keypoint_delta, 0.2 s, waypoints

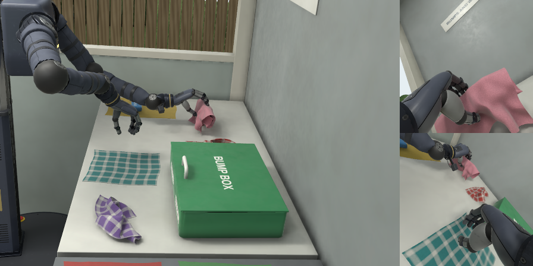R -220 724 1670, 0 100 0, 87 0 50, 29, tips 15 25 124, 21 69 126, 4 69 125, -13 69 121, -27 71 109. L 76 733 2011, 86 50 8, -50 87 -4, 48, tips 18 0 124, 20 -64 126, 4 -62 126, -13 -60 123, -28 -70 109. Base. Camera 832, 3 39 92, 100 -8 0

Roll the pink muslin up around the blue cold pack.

R499500501504499502496499498t500500500i500500499m500500500r500500500l500500500 L494505499507488502492514501t498473499i500513496m500508497r501505498l500501500 B500500500
